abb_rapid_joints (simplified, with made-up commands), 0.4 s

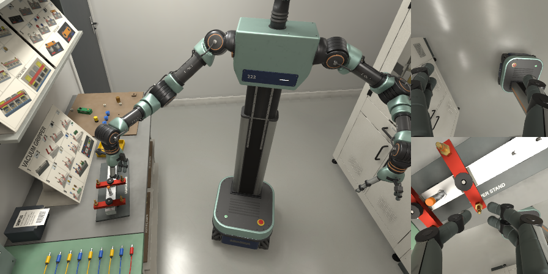R joints 26 42 58 -144 93 -19, 483 -587 128, -4 -1 -100, -100 3 4, 23, tips 0 -21 146, 12 19 147, -12 20 146. L joints -13 64 100 -118 81 -81, 378 502 138, 0 0 -100, 0 -100 0, 126, tips 0 75 145, 12 -74 147, -12 -74 147. Torso joints 880. Base. Camera 1188 -74 1046, -73 -14 -66, -19 98 1
T_ROB_R: MoveAbsJ [26.3,42.3,57.8,-144.5,93.0,-19.4], v10, fine, tool0;
T_ROB_R: g_MoveTo 23.2;
T_ROB_R: Set_thumb [0.0,-20.8,146.0];
T_ROB_R: Set_index [11.5,19.4,146.9];
T_ROB_R: Set_middle [-11.5,19.5,146.5];
T_ROB_L: MoveAbsJ [-13.5,64.0,100.1,-117.8,81.1,-80.8], v10, fine, tool0;
T_ROB_L: g_MoveTo 126.1;
T_ROB_L: Set_thumb [0.0,75.1,145.4];
T_ROB_L: Set_index [11.5,-74.1,146.5];
T_ROB_L: Set_middle [-11.5,-74.1,146.5];
Set_torso [880.5];
Set_base [0.0,0.0,0.0];

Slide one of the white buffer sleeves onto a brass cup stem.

T_ROB_R: MoveAbsJ [16.5,48.1,69.5,-136.9,95.2,-42.6], v150, fine, tool0;
T_ROB_R: g_MoveTo 23.6;
T_ROB_R: Set_thumb [0.0,-21.3,145.9];
T_ROB_R: Set_index [11.5,19.6,146.9];
T_ROB_R: Set_middle [-11.5,19.4,147.3];
T_ROB_L: MoveAbsJ [-13.2,63.7,100.0,-117.9,81.3,-81.0], v10, fine, tool0;
Set_base [-0.2,-0.2,0.0];
